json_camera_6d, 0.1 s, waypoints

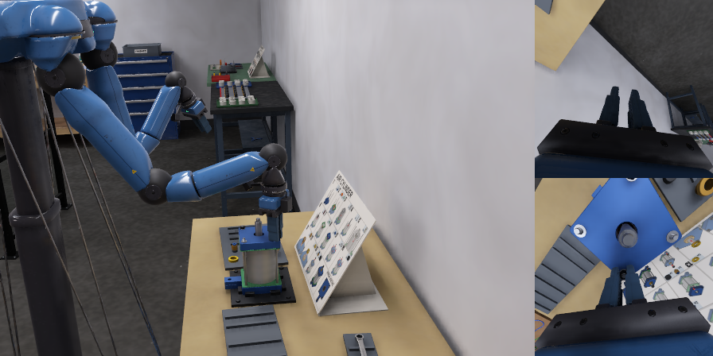R 22 158 1581, 3 95 32, 44 -30 85, 12. L -235 -188 2168, 40 68 61, -69 -22 69, 19. Base. Camera 843, -3 -95 -32
{"right": {"position": [0.022, 0.158, 1.581], "rotation": [-0.900, -0.112, 0.422, 0.436, -0.301, 0.848], "gripper": 0.012}, "left": {"position": [-0.235, -0.188, 2.168], "rotation": [-0.608, 0.696, -0.383, -0.686, -0.217, 0.695], "gripper": 0.019}, "base": [0.000, 0.000, 0.000]}

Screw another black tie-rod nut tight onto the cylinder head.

{"right": {"position": [0.023, 0.157, 1.580], "rotation": [-0.898, -0.114, 0.425, 0.439, -0.300, 0.847], "gripper": 0.019}, "left": {"position": [-0.235, -0.188, 2.169], "rotation": [-0.618, 0.692, -0.374, -0.677, -0.225, 0.701], "gripper": 0.019}, "base": [0.000, 0.000, 0.001]}
